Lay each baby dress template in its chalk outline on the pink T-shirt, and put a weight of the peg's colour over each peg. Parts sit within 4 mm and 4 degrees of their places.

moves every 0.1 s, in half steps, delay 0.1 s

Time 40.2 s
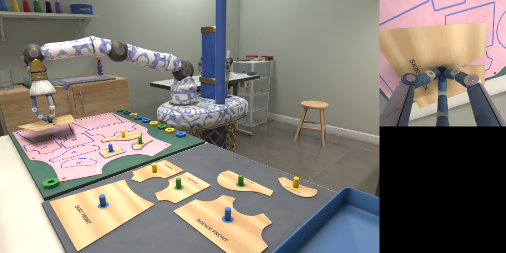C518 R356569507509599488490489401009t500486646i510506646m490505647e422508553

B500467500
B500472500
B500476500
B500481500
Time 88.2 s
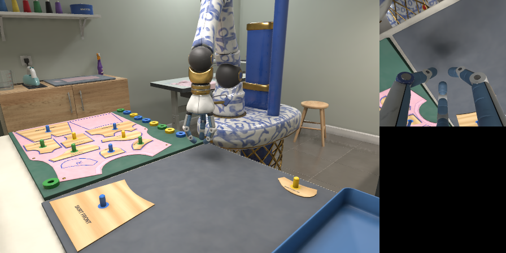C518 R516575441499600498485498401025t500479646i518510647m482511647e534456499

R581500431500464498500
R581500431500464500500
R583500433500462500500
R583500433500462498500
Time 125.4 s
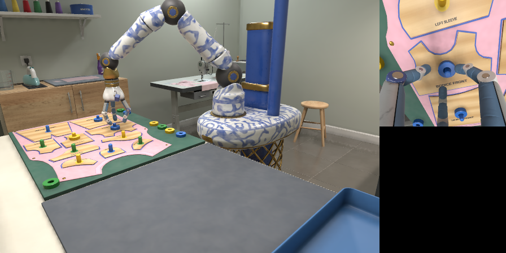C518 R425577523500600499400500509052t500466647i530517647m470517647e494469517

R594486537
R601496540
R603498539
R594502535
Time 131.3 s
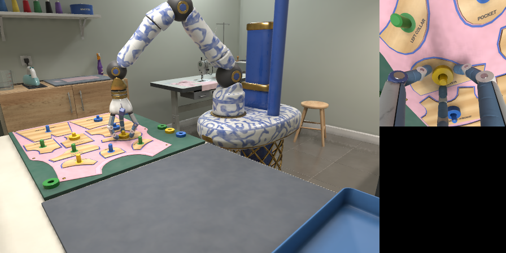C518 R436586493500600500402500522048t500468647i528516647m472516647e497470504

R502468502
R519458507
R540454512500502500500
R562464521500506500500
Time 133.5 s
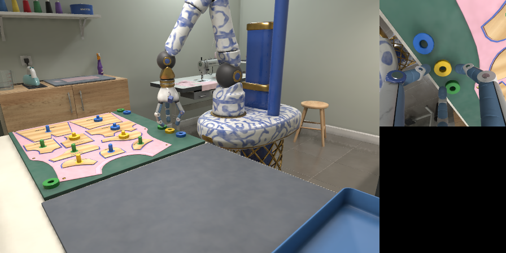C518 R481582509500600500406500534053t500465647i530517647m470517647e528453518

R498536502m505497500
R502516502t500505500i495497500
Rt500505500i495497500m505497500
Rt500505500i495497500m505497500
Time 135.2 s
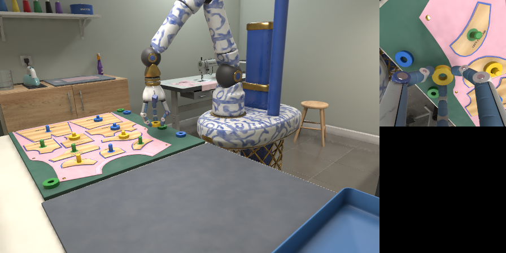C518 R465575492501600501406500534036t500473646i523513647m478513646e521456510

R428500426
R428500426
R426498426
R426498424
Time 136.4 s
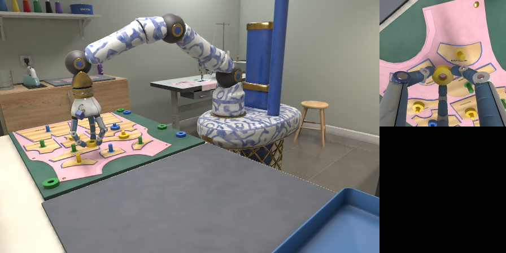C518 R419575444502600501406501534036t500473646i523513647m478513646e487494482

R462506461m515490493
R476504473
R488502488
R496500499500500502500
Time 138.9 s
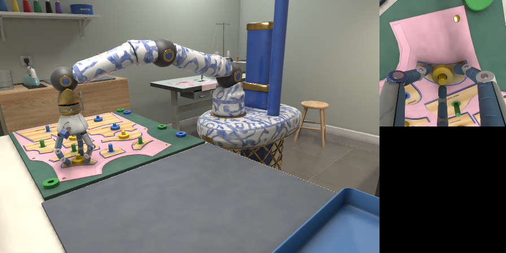C518 R413585439500600500406500534050t500466647i529517647m471516647e482508479

R501462496
R500448486497500505500
R499446468493498507500t500504500i495497499m503498500
R498456444490498512500t500509500i491495499m508495500
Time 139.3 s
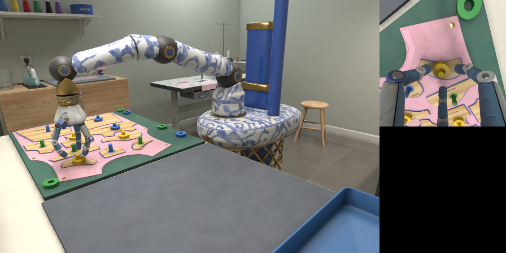C518 R412575435497600498406498534050t500467646i529517647m471516647e483505479

R497472424486498516500t500512500i489494499m510494500
R495486414485498518500t500511500i490494500m510494500
R496498416483498519500t500503499i496497499m505498498
R495514426484500516500t500501500i500500501m501500500
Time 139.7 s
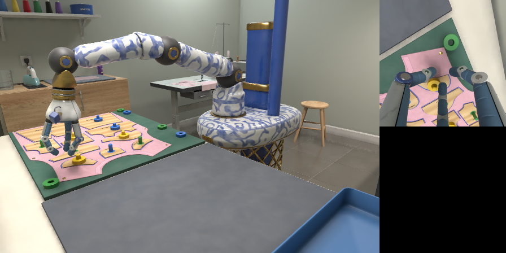C518 R411572418485598487406490533025t500479646i518510646m482510646e486507474

R497524442488500514500t500501500i499500500m501500500
R497530466493498509500t500506498i493496497m507496497
R498526486t500500501i499500500m500500501
R499514496t500501500i498499500m501499500
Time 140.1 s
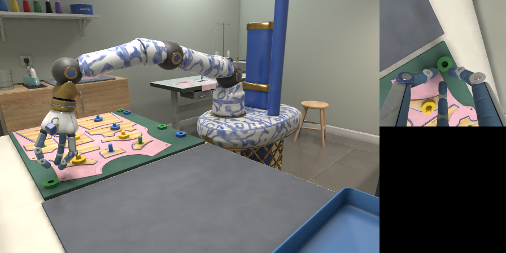C518 R410577409479596482407486534018t500482645i515508645m485509645e487511471

R500504500498500500500t500504499i494497498m505497498
Rt500501500i501500500m500499500
Rt500499501i502501501m499501501
Rt500498501i504502502m497502502
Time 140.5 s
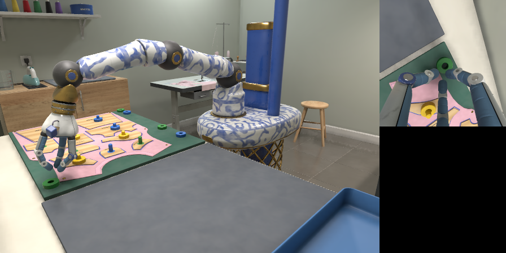C518 R410578409478596481407486534018t500482646i514508645m486508645e488510471

hold
R500508500
R500520498
R500530498500502498500
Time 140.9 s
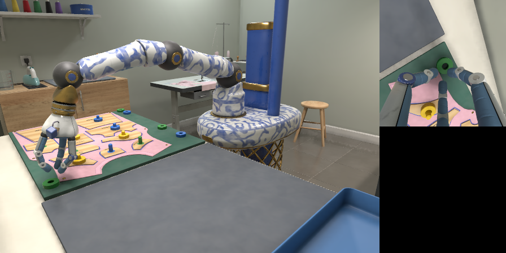C518 R410580409478596481407486534021t500482646i516509647m484509646e487511471

R498534500
R498530500
R500520500498500500500
R502510500
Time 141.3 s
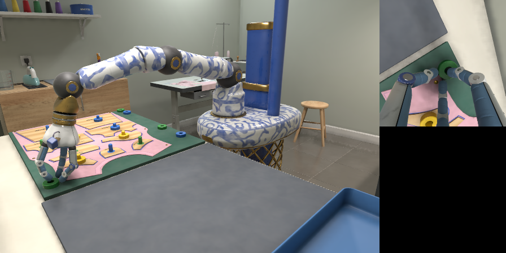C518 R410586409479596481407487535021t500482646i516509647m484509646e487514471

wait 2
Rt500501500i499499500m500499500
Rt500504500i496498500m503497500
hold
Rt500504500i496498500m504498500
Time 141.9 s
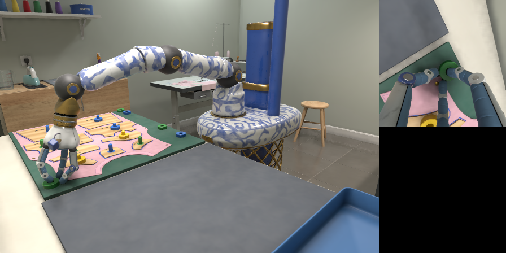C518 R410586409479596481407487535017t500484646i514508647m486508646e487513471

Rt500504500i496497500m504498500
Rt500504500i496497500m504498500
Rt500501499i497498498m502499499
Rt500505497i492496495m507496496
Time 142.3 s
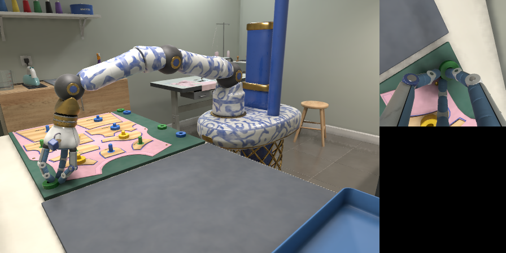C518 R410586409479596480407487535011t500487647i512507648m488507647e487513471

hold
Rt500506498i492496497m508496497
Ri493496497m507497497
Rt500506498i491495496m508497496
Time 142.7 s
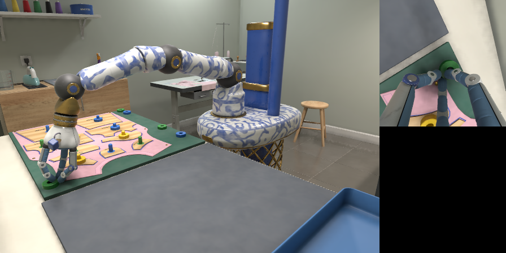C518 R410586409479596480407487535006t500489646i511506647m491505646e487513471

Ri489493494m508497495
Rt500506497i488493493m509496495
Rt500507496i487493492m510495494
Ri486492492m511495494
R498498502t500507497i484492491
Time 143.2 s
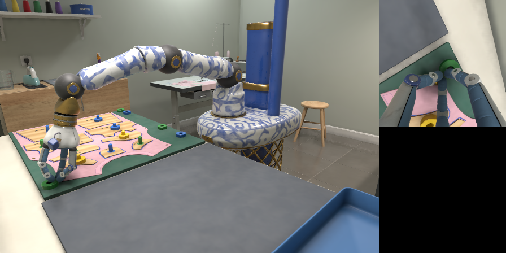C518 R410586409479596480407487535003t500492644i511506647m492503645e487513471

R498492502t500507496i483491490m512494493
R500478502t500508496i482491489m513494492
R503464506t500509495i481490488m514493491
R513458520i480489487m515493491
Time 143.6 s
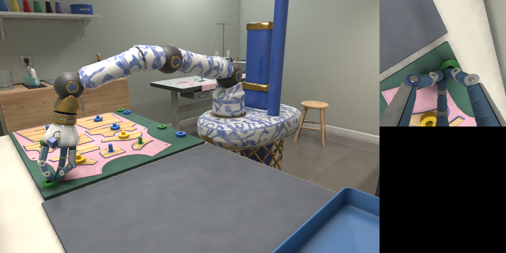C518 R410583409479596481407487535003t500492644i511506647m492503645e487511471

R528462540t500510494i479489486m516492490
R543472558t500511494i478488485m517492489
R551488571
R549506570502500498500
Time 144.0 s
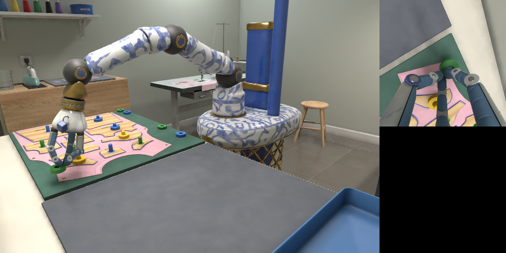C518 R417576419478596480407486535003t500492644i511506647m492503645e495489478

R541522557
R525528535
R513526516
R503524508
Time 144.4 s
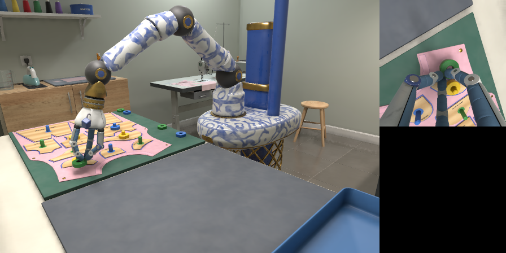C518 R424581429479596480407487534003t500492644i511506647m492503645e498483481

R501522504
R500516502t500508495i482491488m513494491
R500510500t500499499i493497494m503500497
R500506500t500490501i503503498m493506501
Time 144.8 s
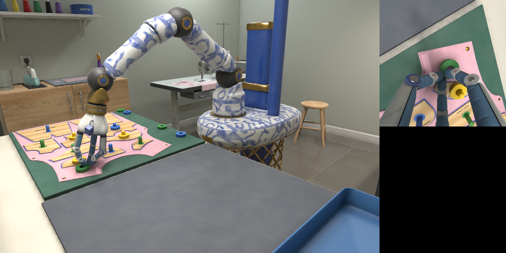C518 R425585429479596481407487534003t500492644i511506647m492502644e497484481

Rt500488502i506504499m491508502
Rt500488503i506505501m490508503
Rt500495502i506504502m494504502
Ri502502501m498501501
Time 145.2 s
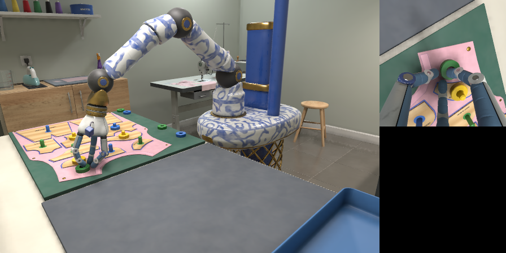C518 R425586429479596481407487534022t500480646i516509646m484510646e497485480

Ri500500501
Ri499499500
hold
Ri500500499m499500500
R500488500t500494500i505503500m495503500
R500472500t500489500i510506500m490506500
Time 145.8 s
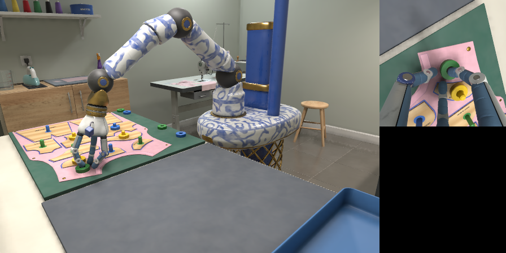C518 R425585429479596481407487534025t500479647i518510646m482510647e497484481

R500456498t500487500i512507500m488507500
R497444496504502497500
R491448491509502491500
R483460482514500484500
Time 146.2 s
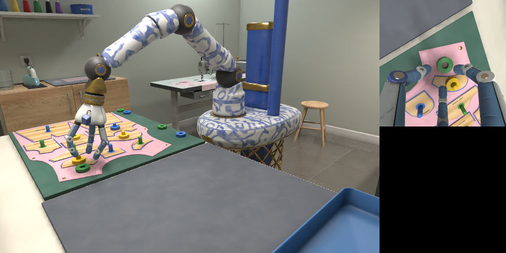C518 R424574428482597484407489535051t500466647i529517646m471517647e498483481

R481488481517500481500
R483512482516502484500
R488526490511502490500
R493530497505500495500
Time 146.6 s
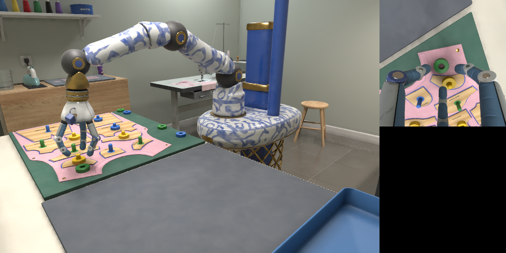C518 R421575425494600495406496535052t500466647i530517646m470517647e490498475

R498520498
R500508498
hold
hold
R500512502
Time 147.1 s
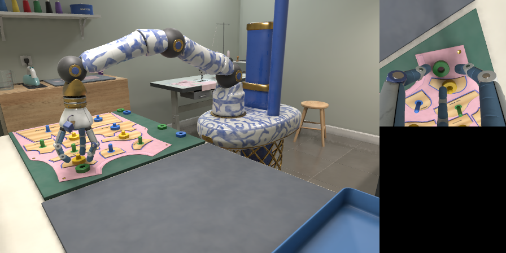C518 R421578425495600495406497534052t500466647i530517646m470517647e489500475

R501526504500500498500
R503534504
R501534504t500504500i498499500m503498500
R500526502t500506500i496498500m505497500
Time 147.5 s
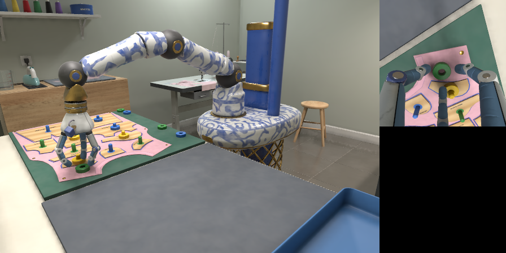C518 R421583426496600495406497534052t500466647i530517646m470517647e489502474

R500516500t500506500
R500508500t500506500i496498500m505497500
Rt500506500i496498500m505497500
Rt500501500i496498500m505497500
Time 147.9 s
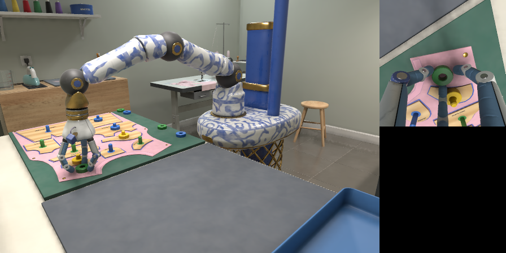C518 R421586426495600495406497534040t500473647i526515646m476514647e488503474

Ri496497500m501500499
Rt500505498i497498499m504497498
Rt500511496i491495496m510494495
R502498500t500515495i486493494m515491494
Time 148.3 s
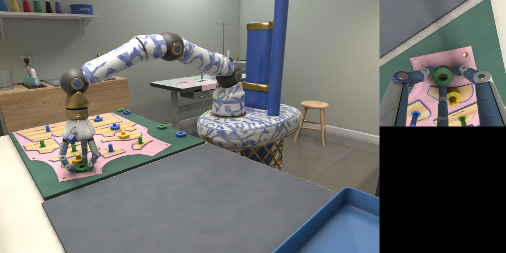C518 R421587426496600495406497534036t500475647i524514647m477514646e488503474

R500482500t500511496i489494495m513492495
R500462498498500500500m512492495
R498446486
R496442472496500503500t500510496i489492495m513491494
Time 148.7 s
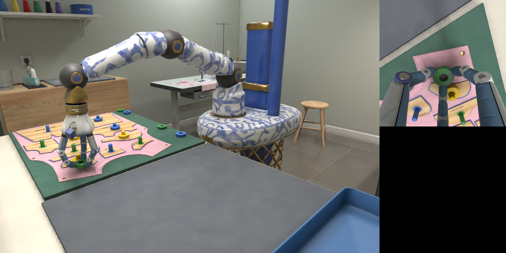C518 R421579425495600494406498534035t500476647i523514646m477514646e489501475

R491460453493500507500t500512495i487491494m515490493
R487480441491500509500t500513494i485491493m516489492
R488494447493498509500t500514494i484491493m517489492
R492498463495500507500
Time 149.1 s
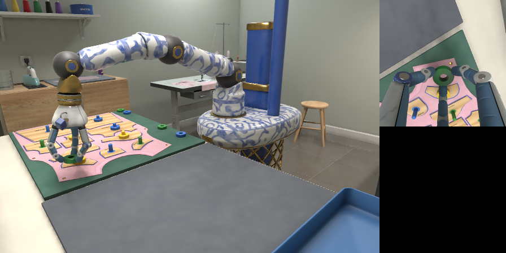C518 R418574414490599490406494534035t500476646i523514646m478514646e488508472

R497498482
hold
R498498500498500500500
R500498500
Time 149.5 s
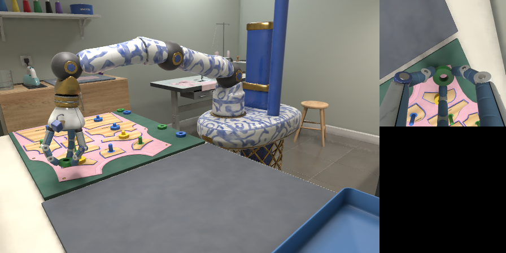C518 R418574412488599488406493535035t500476646i523514646m478514646e488510471

hold
hold
B500495500
B500486500
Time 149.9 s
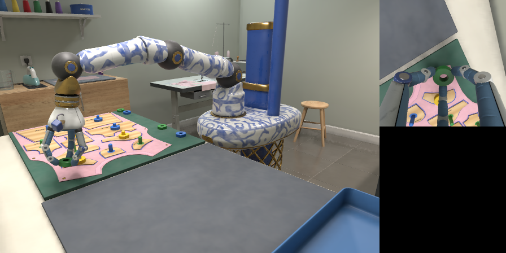C518 R418574412488599488406493535035t500476646i523514646m478514646e488510471

B500476500
B500467500
B500460500
B500453500
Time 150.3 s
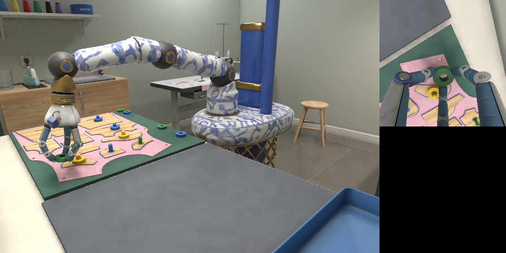C518 R409574422488599488406493535035t500476646i523514646m478514646e479510482

B500447500
B500442500
B500440500
B500439500
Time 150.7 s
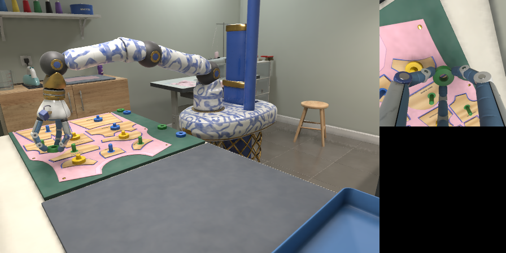C518 R393574441488599488406493535035t500476646i523514646m478514646e463510501

B500439500
B500441500
B500444500
B500450500
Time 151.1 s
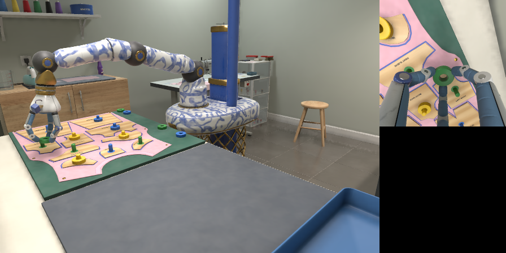C518 R376574461488599488406493535035t500476646i523514646m478514646e446510520

B500456500
B500464500
B500472500
B500482500
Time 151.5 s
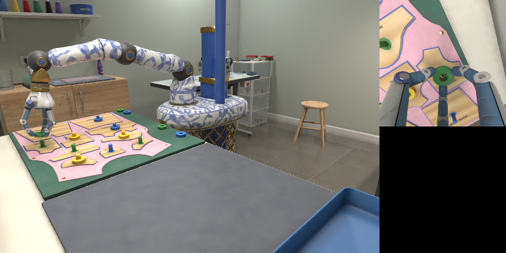C518 R365574474488599488406493535035t500476646i523514646m478514646e436510533

B500491500
hold
hold
R506510499
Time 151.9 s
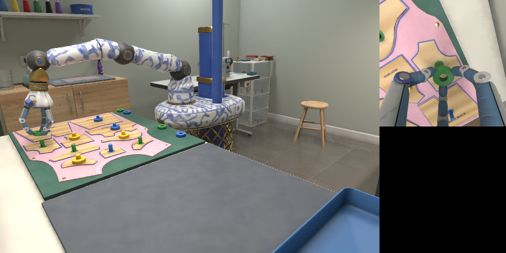C518 R364574475488599488406493535035t500476646i523514646m478514646e434510535

R508520497
R506518497
R502516500
R500516500
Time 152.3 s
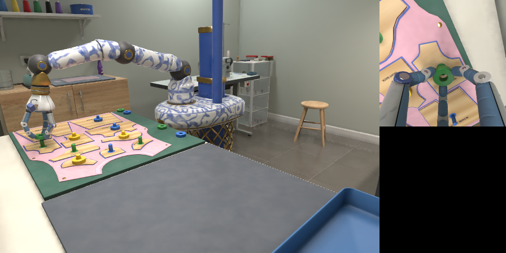C518 R365578475488599488406493535035t500476646i523514646m478514646e435509534

R500522500
R500524500
R500522502t500510497i488492495m512491495
R500518502t500503499i496497499m504497499
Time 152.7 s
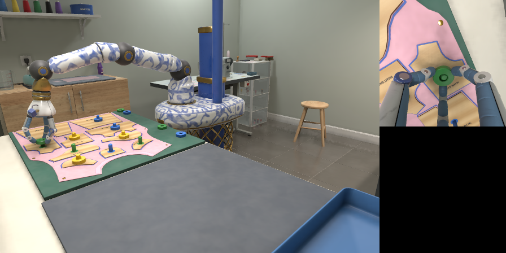C518 R365583475488599488406493535035t500476646i523514646m478514646e435511534

R500514500t500499500i501500500m499500500
Ri501501500m499501500
Rt500499500i502501500m499501500
Rt500498500i502501500m498501500
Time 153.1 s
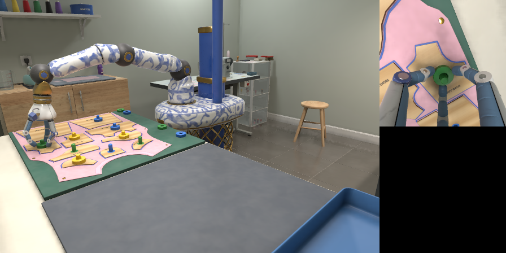C518 R365585475488599488406493535039t500474647i524515646m476514647e435511534

Rt500493500i505503500m496503500
Ri504502500m496502500
Rt500498500i499499500m500500499
R502482502t500497500i502501500m497501500
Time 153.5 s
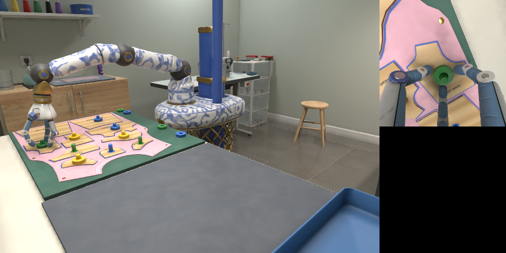C518 R365585475488599488406493535048t500468647i528517646m473516647e435511534

R503462504
R509448521500494500500
R517446546502486498500
R529458573504476497500
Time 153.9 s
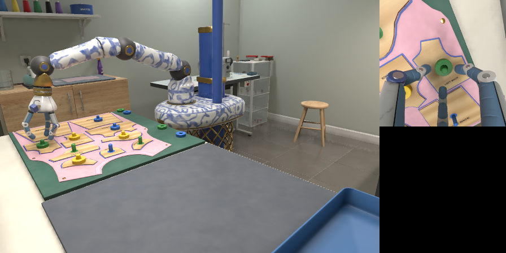C518 R367575480489599487405493530052t500466647i530517646m470517647e437500537

R540480591506470497500
R545492602506468497500
R546498604505468495500
R545500602505468495500
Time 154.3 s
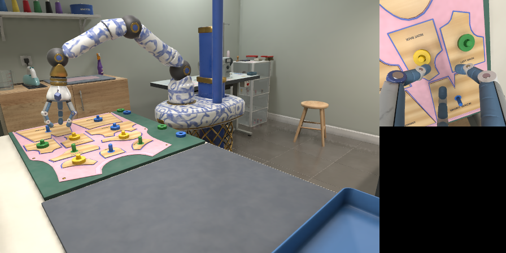C518 R376573500493599488400494507052t500466647i530517646m470517647e444479550

R545500602506466497500
R543500603508466497500
R543500601508468497500
R545500600508468497500
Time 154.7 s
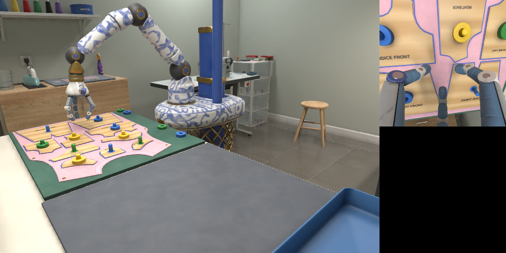C518 R386573522496599490402495482052t500466647i530517646m470517647e450468562

R545500602506466497500
R543500601506466497500
R543500601506468499500
R543500603506468499500
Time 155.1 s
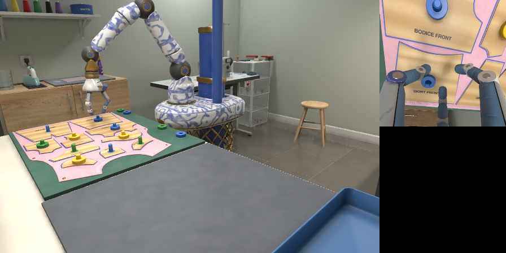C518 R396573544498600493410495458052t500466647i530517646m470517647e457460574

R543500601508466499500
R543500599508466499500
R545498600506468499500
R545498600506468501500
